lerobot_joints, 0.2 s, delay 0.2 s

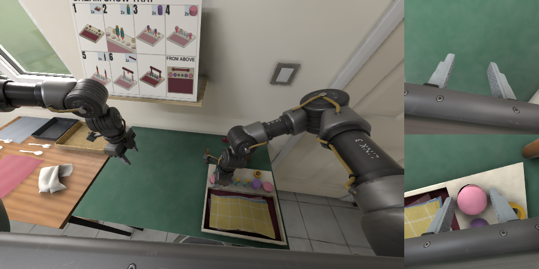R joints 87 13 -118 116 -51 -18 103, 394 -44 824, 3 24 -97, 99 -11 0, 58. L joints 108 48 -117 126 -72 2 69, 424 322 952, 0 0 -100, 99 -10 0, 55. Torso joints 750. Base. Head 3 49. Camera 128 4 1443, 66 3 -75, 5 -100 0
{"right_j1.pos": 86.8, "right_j2.pos": 13.0, "right_j3.pos": -117.6, "right_j4.pos": 116.0, "right_j5.pos": -51.1, "right_j6.pos": -18.5, "right_j7.pos": 102.7, "right_grip.pos": 53, "left_j1.pos": 108.4, "left_j2.pos": 48.4, "left_j3.pos": -117.3, "left_j4.pos": 126.0, "left_j5.pos": -72.4, "left_j6.pos": 2.1, "left_j7.pos": 69.1, "left_grip.pos": 50, "t1.pos": 749.9, "forward.pos": 0.0, "left.pos": 0.0, "turn_left.pos": 0.0, "pan.pos": 2.9, "tilt.pos": 48.6}

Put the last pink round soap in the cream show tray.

{"right_j1.pos": 88.1, "right_j2.pos": 13.4, "right_j3.pos": -116.9, "right_j4.pos": 117.6, "right_j5.pos": -51.9, "right_j6.pos": -17.9, "right_j7.pos": 104.0, "right_grip.pos": 53, "left_j1.pos": 108.4, "left_j2.pos": 48.5, "left_j3.pos": -117.3, "left_j4.pos": 126.1, "left_j5.pos": -72.4, "left_j6.pos": 2.1, "left_j7.pos": 69.2, "left_grip.pos": 50, "t1.pos": 749.9, "forward.pos": 0.0, "left.pos": 0.0, "turn_left.pos": 0.0, "pan.pos": 2.9, "tilt.pos": 48.6}
